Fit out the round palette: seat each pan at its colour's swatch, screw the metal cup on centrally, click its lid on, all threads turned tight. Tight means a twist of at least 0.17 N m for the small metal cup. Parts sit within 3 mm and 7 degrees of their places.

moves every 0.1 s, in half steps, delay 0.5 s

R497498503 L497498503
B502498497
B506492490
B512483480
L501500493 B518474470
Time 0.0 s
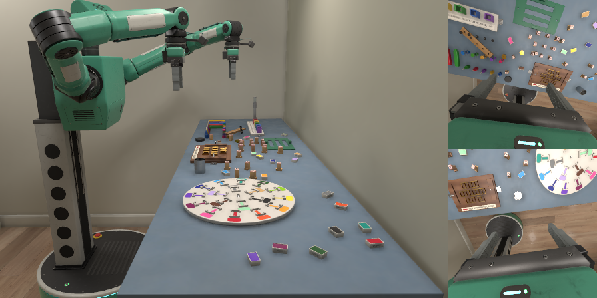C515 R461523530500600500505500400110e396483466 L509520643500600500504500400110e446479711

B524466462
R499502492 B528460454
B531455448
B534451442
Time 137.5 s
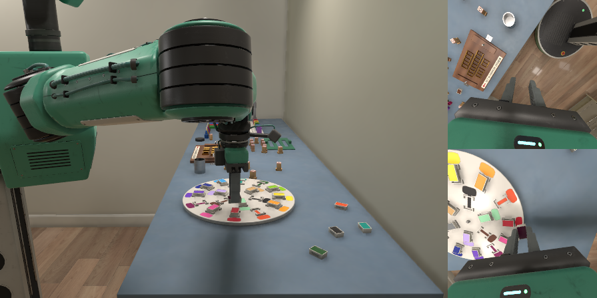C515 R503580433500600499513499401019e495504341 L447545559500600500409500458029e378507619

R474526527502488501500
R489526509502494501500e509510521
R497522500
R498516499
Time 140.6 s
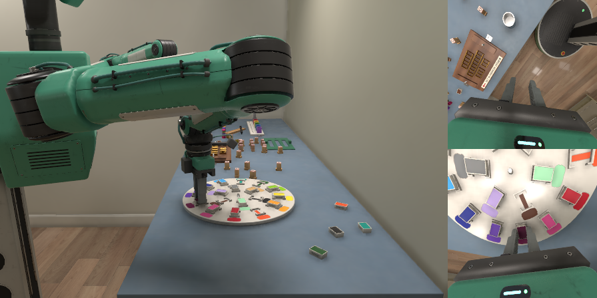C515 R483593457501600500541499409019e513506376 L447545559500600500409500458029e378507619

hold
hold
R498484499
R503468497501500498512
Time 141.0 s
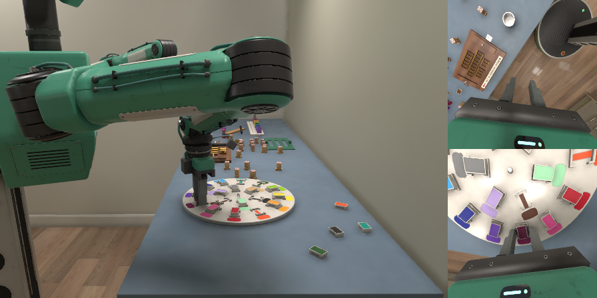C515 R483593457501600500541499409030e513506376 L447545559500600500409500458029e378507619

R519454490501504498500
R543450481500506500500
R576466471499510502500e478484449
R605484462500512500500e476496442
R619496458500512500500e478504446
R620498456500514500500
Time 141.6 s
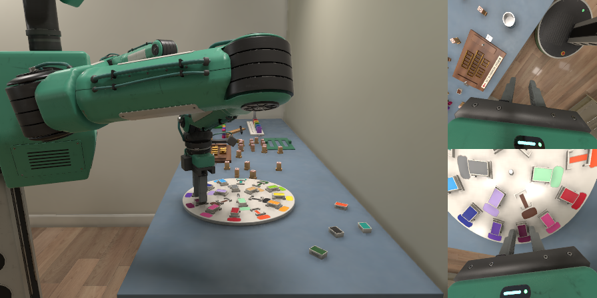C515 R484590457501600500541500409040e512505375 L447545559500600500409500458029e378507619

R618498456500514500500
R619498458501514498500
R619500458501514498500e498508493
R619498458498512499500e505504507
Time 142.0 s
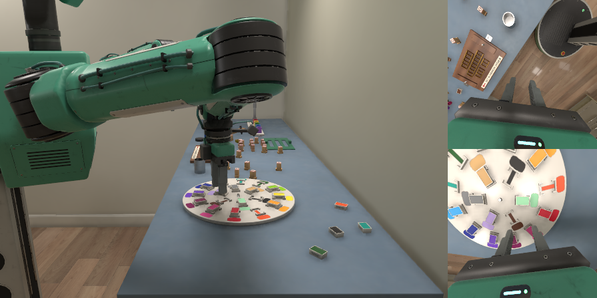C515 R503582451501600500533500406042e506502361 L447545559500600500409500458029e378507619

R619498458498512499500e508506512
R618500459500514497500e511512518
R618500459501514498500e516512527
R614500461500512500500
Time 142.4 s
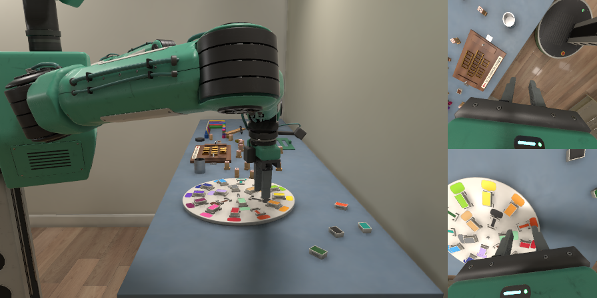C515 R527582442500600500524500403042e504504355 L447545559500600500409500458029e378507619

R598500466498510499500
R582504473500510497500
R558510482500508497500
R536514489
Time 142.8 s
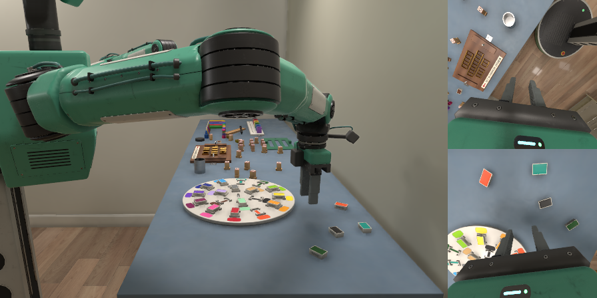C515 R554582433500600500514500401042e505505357 L447545559500600500409500458029e378507619

R514516496498502499500
R503516500
R499512502
R497508500
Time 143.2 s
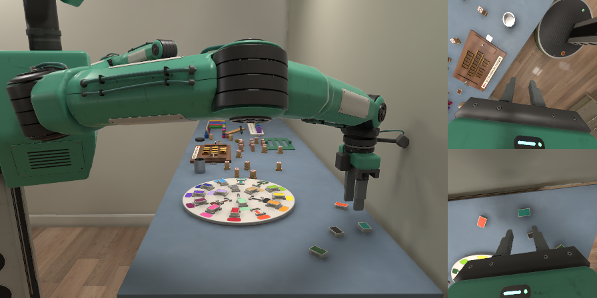C515 R576583425499600500506500400042e509508364 L447545559500600500409500458029e378507619

hold
hold
hold
hold
